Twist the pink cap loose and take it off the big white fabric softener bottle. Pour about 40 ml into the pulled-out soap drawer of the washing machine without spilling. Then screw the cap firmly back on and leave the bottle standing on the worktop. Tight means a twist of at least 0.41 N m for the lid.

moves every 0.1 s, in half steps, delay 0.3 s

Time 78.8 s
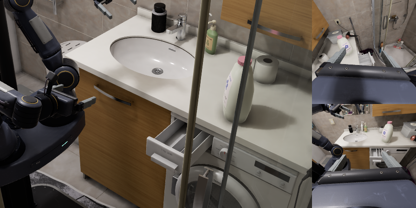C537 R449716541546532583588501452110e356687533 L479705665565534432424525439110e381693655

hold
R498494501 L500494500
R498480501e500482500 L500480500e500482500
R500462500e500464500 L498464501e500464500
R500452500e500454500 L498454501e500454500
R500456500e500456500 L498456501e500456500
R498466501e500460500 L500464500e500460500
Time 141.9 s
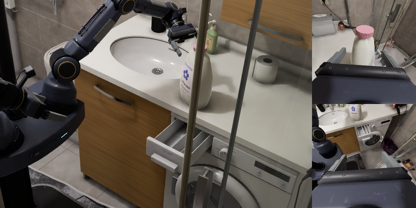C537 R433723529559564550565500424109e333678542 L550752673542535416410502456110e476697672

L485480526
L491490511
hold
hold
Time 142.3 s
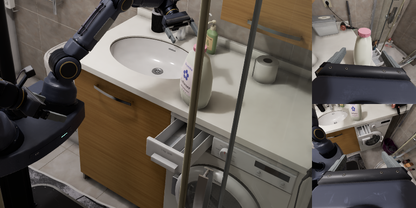C537 R432722529559564550565500424109e333678542 L545744685542535417410502456110e474697676

hold
hold
hold
hold
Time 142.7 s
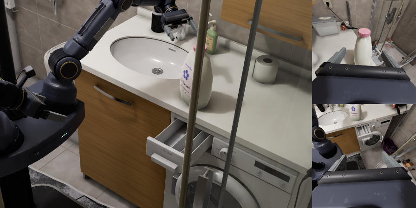C537 R432722529559564550565500424109e333678542 L544743686542535416410502456110e473698677

hold
hold
hold
hold
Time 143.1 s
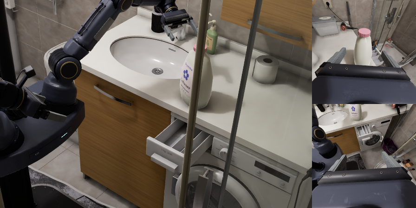C537 R432722529559564550565500424109e333678542 L544743686542535416410502456110e473698677

hold
hold
hold
hold
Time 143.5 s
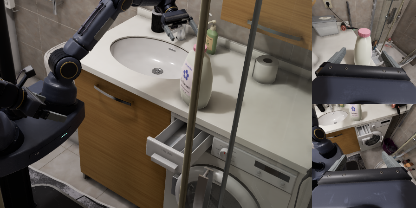C537 R432722529559564550565500424109e333678542 L544743686542535416410502456110e473698677

hold
hold
hold
hold
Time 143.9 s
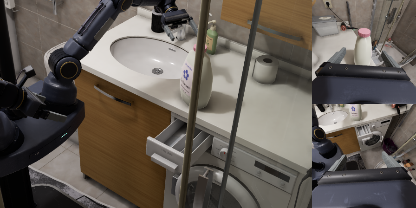C537 R432722529559564550565500424109e333678542 L544743686542535416410502456110e473698677

done
